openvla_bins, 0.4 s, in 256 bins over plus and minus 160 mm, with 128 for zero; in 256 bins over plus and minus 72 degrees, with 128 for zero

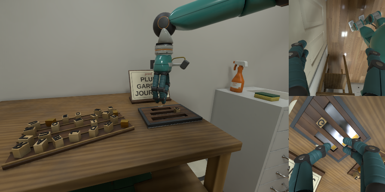R 66 6 446, 1 97 25, -45 23 -86, 26, tips 0 -22 145, 12 21 146, -12 21 147. L -301 4 -284, -1 96 27, 96 -7 26, 126, tips 0 75 145, 12 -74 147, -12 -74 147. Base. Head -46 16. Camera 201, 0 -96 -27

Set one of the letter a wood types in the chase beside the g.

72 128 114 130 202 149 52 128 128 128 128 128 128 128 128 128 128 128 128 128 128 128 255 128 128 128 128 128 128 128 128 128 128 128 128 128 128
